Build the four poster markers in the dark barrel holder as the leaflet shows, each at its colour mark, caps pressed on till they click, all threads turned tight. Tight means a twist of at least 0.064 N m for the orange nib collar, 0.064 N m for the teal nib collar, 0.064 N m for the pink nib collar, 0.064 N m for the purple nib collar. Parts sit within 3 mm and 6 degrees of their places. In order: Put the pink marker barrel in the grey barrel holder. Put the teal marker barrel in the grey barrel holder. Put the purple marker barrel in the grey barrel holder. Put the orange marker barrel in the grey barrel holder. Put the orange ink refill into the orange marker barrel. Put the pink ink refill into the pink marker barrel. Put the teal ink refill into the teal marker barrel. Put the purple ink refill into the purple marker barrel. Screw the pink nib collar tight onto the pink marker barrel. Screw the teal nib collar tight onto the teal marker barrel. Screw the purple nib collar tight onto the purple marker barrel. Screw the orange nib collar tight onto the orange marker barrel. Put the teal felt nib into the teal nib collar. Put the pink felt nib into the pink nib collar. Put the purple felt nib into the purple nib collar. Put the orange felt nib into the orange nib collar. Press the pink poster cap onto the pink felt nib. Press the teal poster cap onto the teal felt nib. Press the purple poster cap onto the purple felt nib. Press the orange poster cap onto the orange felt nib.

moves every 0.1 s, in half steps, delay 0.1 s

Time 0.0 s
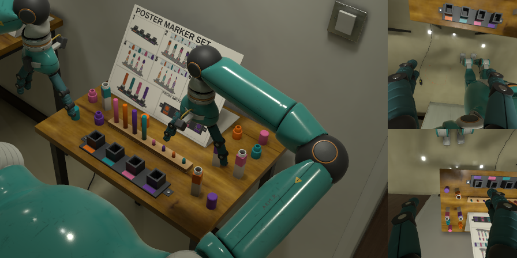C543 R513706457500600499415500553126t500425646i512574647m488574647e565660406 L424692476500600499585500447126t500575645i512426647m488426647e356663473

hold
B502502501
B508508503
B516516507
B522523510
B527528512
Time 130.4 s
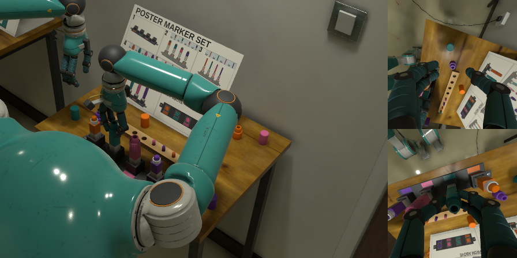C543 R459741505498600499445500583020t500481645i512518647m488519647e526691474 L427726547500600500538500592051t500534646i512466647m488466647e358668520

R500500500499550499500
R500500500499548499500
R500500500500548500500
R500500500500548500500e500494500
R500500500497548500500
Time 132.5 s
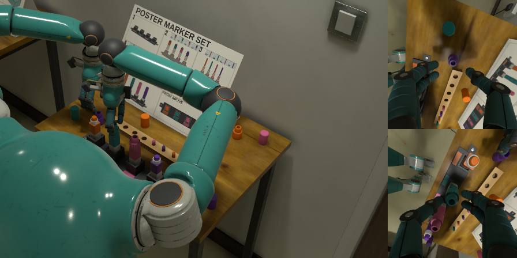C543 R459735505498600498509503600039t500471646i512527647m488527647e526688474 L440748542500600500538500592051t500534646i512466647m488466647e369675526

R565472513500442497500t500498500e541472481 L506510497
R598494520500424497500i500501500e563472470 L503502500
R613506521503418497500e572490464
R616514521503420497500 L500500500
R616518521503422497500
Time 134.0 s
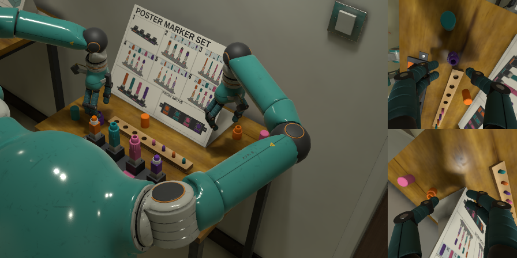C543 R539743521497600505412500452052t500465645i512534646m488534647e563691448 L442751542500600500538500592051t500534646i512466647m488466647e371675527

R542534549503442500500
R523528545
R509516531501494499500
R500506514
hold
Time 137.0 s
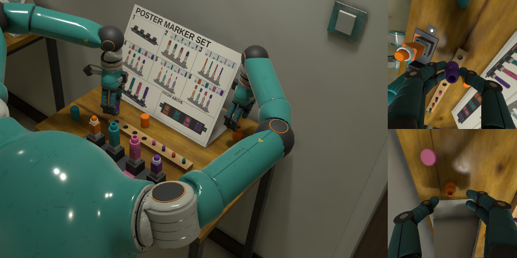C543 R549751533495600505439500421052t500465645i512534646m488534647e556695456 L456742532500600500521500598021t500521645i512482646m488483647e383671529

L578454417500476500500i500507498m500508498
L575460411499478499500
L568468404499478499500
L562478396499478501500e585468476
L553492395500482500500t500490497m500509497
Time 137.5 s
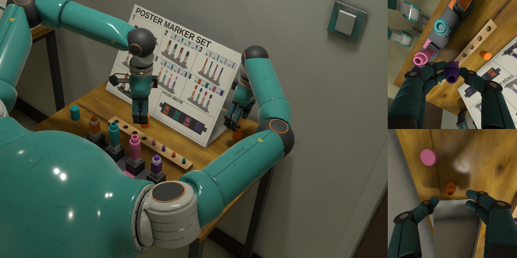C543 R549751533495600505439500421052t500465645i512534646m488534647e556695456 L478730508500600501499499600021t500521645i512482647m488482647e406663527

L543506396499486499500
L526514413499490499500t500491497
L512518439t500490497
L505516463t500491497
hold
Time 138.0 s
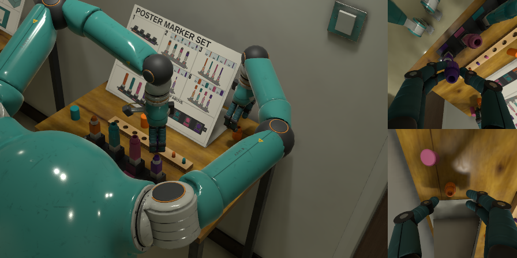C543 R549751533495600505439500421052t500465645i512534646m488534647e556695456 L488731484500600501487499599021t500521645i512482647m488483647e425659520

hold
hold
L500500500
hold
L501504501
L501508501499500501500
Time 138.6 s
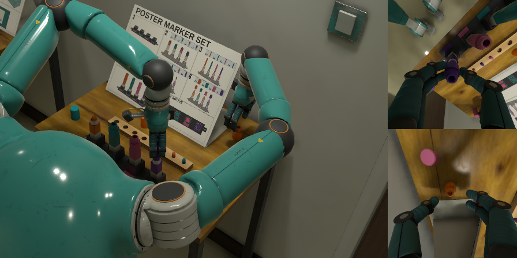C543 R549751533495600505439500421052t500465645i512534646m488534647e556695456 L488732482500600500487500599021t500521645i512482647m488483647e426660520

L501510501
L501510501
L500510500
L500510500
L500512500
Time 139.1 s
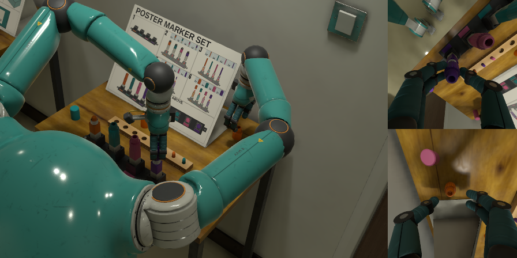C543 R549751533495600505439500421052t500465645i512534646m488534647e556695456 L488735482500600500487500599021t500521645i512482647m488483647e427661521

L500512500
L499512501
L499510501
L500506500
hold
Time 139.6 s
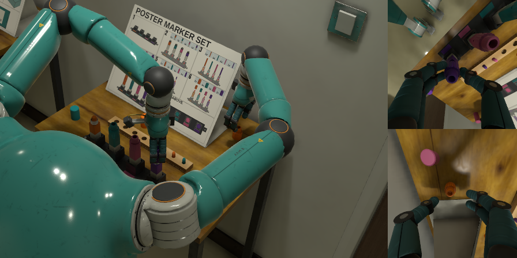C543 R549751533495600505439500421052t500465645i512534646m488534647e556695456 L488738482500600500487500599021t500521645i512482647m488483647e427663521

Lt500490497
Lt500489496i500508497m500510497
L500502500500502500500t500491497i500507498m500508498
L500502500500516500500t500489496i500508497m500509497
L500502500500534500500t500490497i500507498
L500502500500556500500t500489496i500508497m500510497
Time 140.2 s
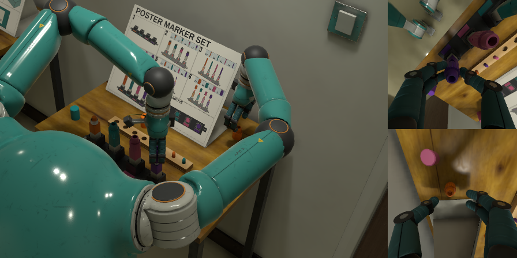C543 R549751533495600505439500421052t500465645i512534646m488534647e556695456 L488738482500600500496500600021t500521645i512482646m488483647e427663521

L500502500500572500500t500487496i500509497
L500502500500580500500t500487495m500511496
L500502500500586500500
L499502499500588500500
L500502500500586500500
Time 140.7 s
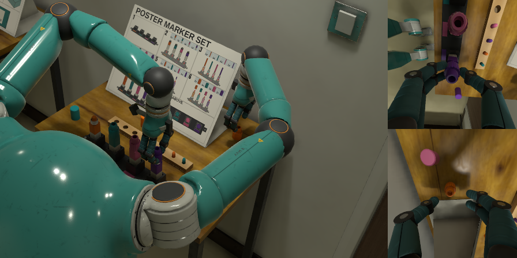C543 R549751533495600505439500421052t500465645i512534646m488534647e556695456 L488738482500600499563501577021t500520645i512483646m488483647e427668523

L501502499500586500500
L500502500501586499500
L500502500501586499500
L500502500500586500500
L500502500501586501500
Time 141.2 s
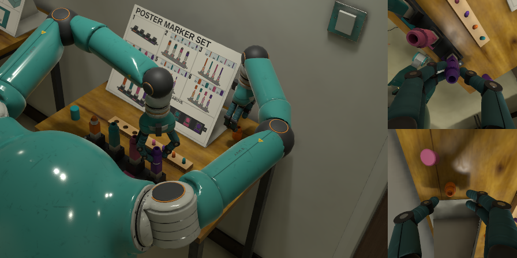C543 R549751533495600505439500421052t500465645i512534646m488534647e556695456 L488738482500600500600500506021t500520645i512482646m488483647e427672524

L499502499500586500500
L499500499500588500500
L500502500500586500500
L500502500500586500500
L500502500501586499500
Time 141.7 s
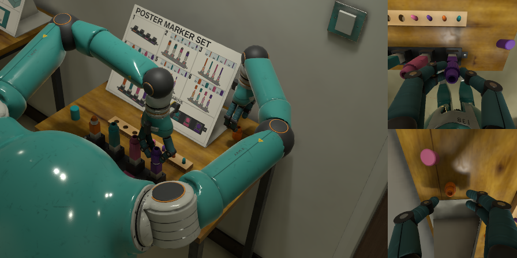C543 R549751533495600505439500421052t500465645i512534646m488534647e556695456 L488738482500600499572500431020t500520645i512482646m488483647e428677525

L500502500501586499500
L500502500500586500500
L500502500500588500500
L500502500500588500500
L500500500500586500500
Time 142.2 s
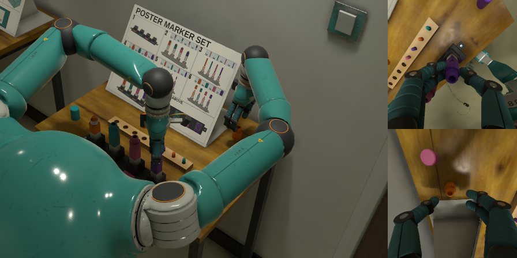C543 R549751533495600505439500421052t500465645i512534646m488534647e556695456 L488738482500600500497500400021t500520645i512482646m488483647e428680526

L500502500500586500500
L500502500500586500500
L499502499500586500500
L500502500500586500500
L500502500501586501500
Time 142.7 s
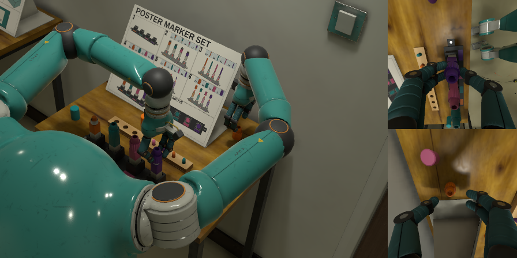C543 R549751533495600505439500421052t500465645i512534646m488534647e556695456 L488739482500600499425500434020t500520645i512482646m488483647e428684526

L500502500501588499500
L500502500500588500500
L499502501500586500500
L500502500500580500500
L500500500501572501500
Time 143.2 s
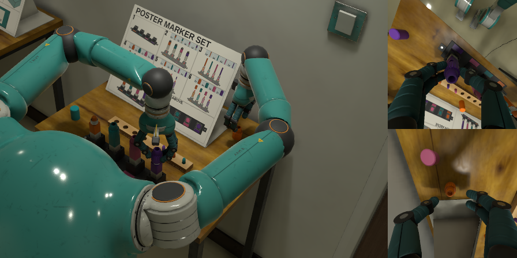C543 R549751533495600505439500421052t500465645i512534646m488534647e556695456 L488739482500600499401500511020t500520645i512482646m488483647e428687526

L500500500501552501500
L500502500500524500500t500489496i500508497m500509497
Lt500491497i500507498m500508498
L500500500t500490497
Lt500489496i500508497m500509497
Lt500494499i500504499m500505499
L500502500500498500500t500500499i500501500m500501500
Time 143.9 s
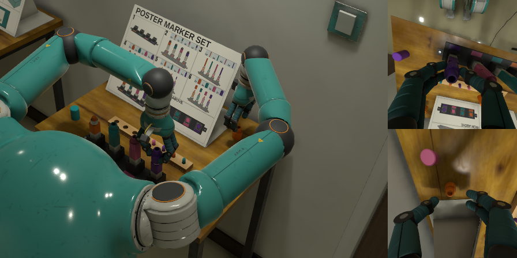C543 R549751533495600505439500421052t500465645i512534646m488534647e556695456 L488739482500600500409500541021t500521645i512482646m488483647e429688526

L500502500500496500500t500501500i500499500m500499500
L500502500500494500500t500502500i500497500m500497500
L500500500500476500500t500503500i500496500m500496500
L500500500500446500500t500505500i500494500m500493500
L500500500500422500500t500503500
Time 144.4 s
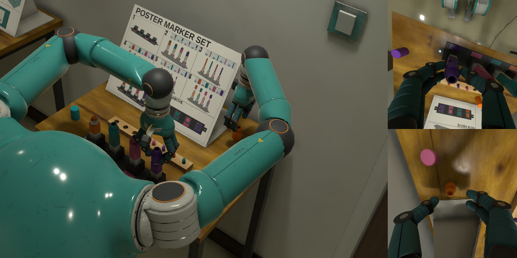C543 R549751533495600505439500421052t500465645i512534646m488534647e556695456 L488739482500600500405500532027t500523645i512480647m488480647e429687526

L500500500500404500500t500501500
L500500500500394500500m500499499e496484501
L500500500499392499500
L499500499499392499500
L500500500499394501500
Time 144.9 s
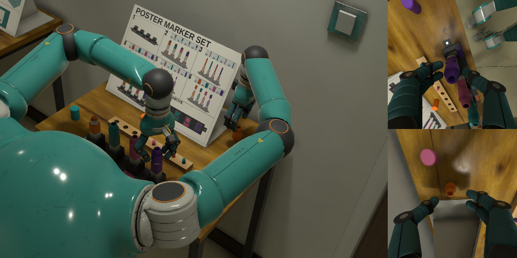C543 R549751533495600505439500421052t500465645i512534646m488534647e556696456 L488739482500600500416500445034t500526645i512475647m488475647e428685526

L500500500499392501500
L501500499500390500500
L500500500500392500500
L500500500500394500500e499482499
L500500500500394500500
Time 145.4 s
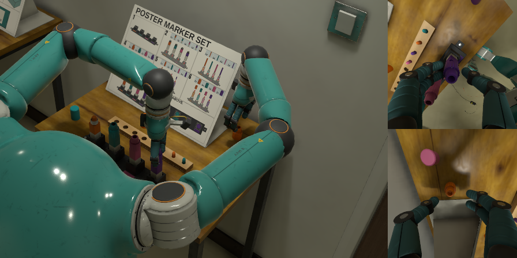C543 R549751533495600505439500421052t500465645i512534646m488534647e556695456 L488739482500600500505500400034t500526645i512475647m488475646e428683526

L500498500500390500500
L500500500500392500500
L501500501500392500500
L500500500500392500500
L500500500500392500500
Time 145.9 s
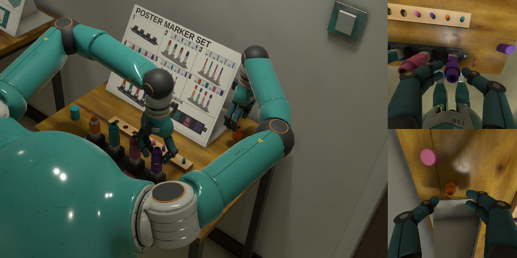C543 R549751533495600505439500421052t500465645i512534646m488534647e556696456 L488739482500600500588500452034t500526645i512475647m488475646e428680525

L500500500499392499500e496482499
L501500501500392500500
L500500500500392500500
L500500500500392500500
L499500501500392500500
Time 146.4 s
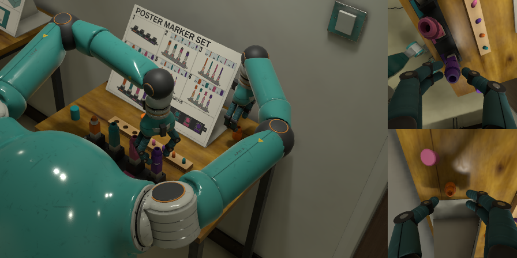C543 R549751533495600505439500421052t500465645i512534646m488534647e556695456 L488739482500600500586500551034t500526645i512475647m488475646e428676525

L500500500499394499500
L500500500499402499500e497484497
L500500500499420501500
L500500500499446501500
L500500500500476500500
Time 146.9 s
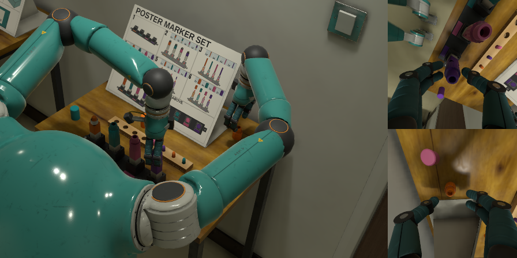C543 R549751533495600505439500421052t500465645i512534646m488534647e556695456 L488739482500600500509500600034t500526645i512475647m488475646e427672524

hold
hold
L500500500500502500500t500496500i500504500m500504500
L500500500500506500500t500495500i500505500
L500500500500514500500t500495500i500505500m500504500
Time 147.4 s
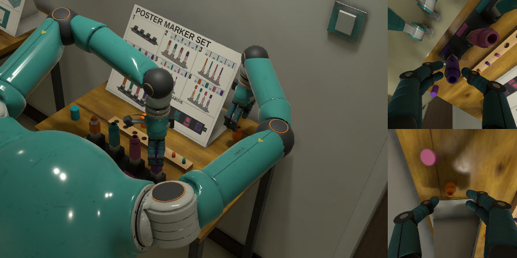C543 R549751533495600505439500421052t500465645i512534646m488534647e556695456 L488739482500600500499500600033t500525645i512476647m488476646e427672524

L500500500500526500500t500495500i500505500m500504500
L500500500500548500500t500495500i500505500m500504500
L500502500500570500500t500501500i500505500m500499500
L500502500500590500500t500497499i500502499m500501500
L500500500500602500500t500492497i500505498m500505498e501508501
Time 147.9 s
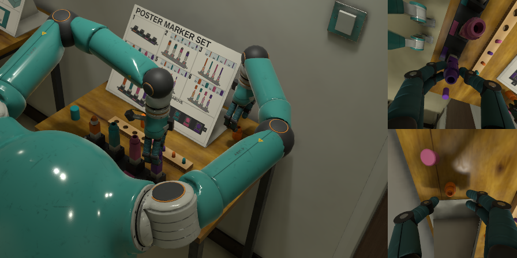C543 R549751533495600505439500421052t500465645i512534646m488534647e556695456 L488739482500600499535500594023t500521646i512482647m488480647e427674525

L501500499501606499500t500486495i500508497m500509497
L501500499501606499500i500509497m500510497
L499500499501606501500t500487495
L500500500501608501500i500510496
L500500500500608500500
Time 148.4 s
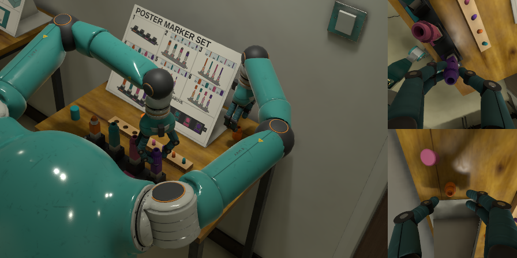C543 R549751533495600505439500421052t500465645i512534646m488534647e556695456 L488739482500600500598500521020t500519645i512482647m488480646e428678525

L500500500500608500500t500488496i500510497
L500500500500608500500e499504501
L500500500500608500500
L499500499501608499500
L499502499500606500500
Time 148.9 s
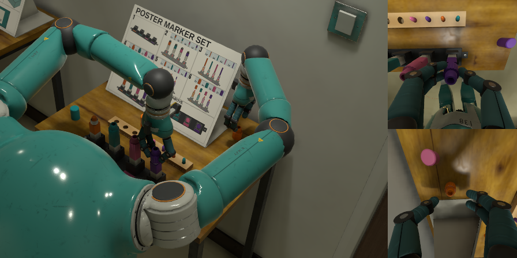C543 R549751533495600505439500421052t500465645i512534646m488534647e556695456 L488739482500600500568500427020t500519645i512482647m488481646e428680525

L500502500500608500500
L500500500500608500500
L500500500500608500500
L500500500500606500500
L500500500501606499500
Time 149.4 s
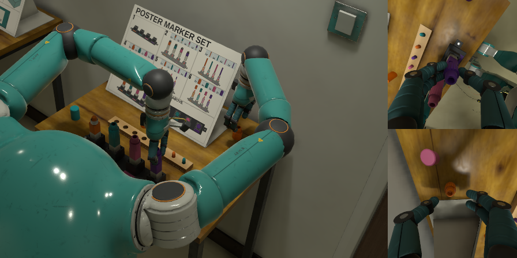C543 R549751533495600505439500421052t500465645i512534646m488534647e556695456 L488739482500600499473499404020t500519645i512483647m488481646e428684526

L500500500501608499500e499502501
L499500501500608500500
L499500501501606501500
L500500500501608501500
L500500500500604500500
